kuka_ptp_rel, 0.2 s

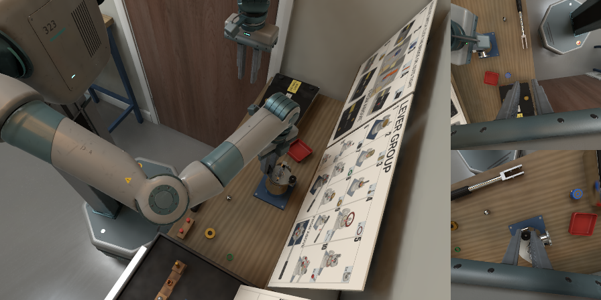R joints 63 11 -68 78 -119 99 99, 654 -10 117, 0 0 -100, 63 78 0, 21. L joints 113 34 -112 115 104 -75 -26, 535 149 317, 0 0 -100, -98 21 0, 28. Torso joints 847. Base. Camera 661 -497 903, -16 54 -83, 96 29 0

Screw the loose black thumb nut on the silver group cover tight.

R: PTP_REL {A1 -2.03, A2 -0.91, A3 3.64, A4 0.02, A5 -3.10, A6 2.25, A7 22.19}
R: GRIP(12.3)
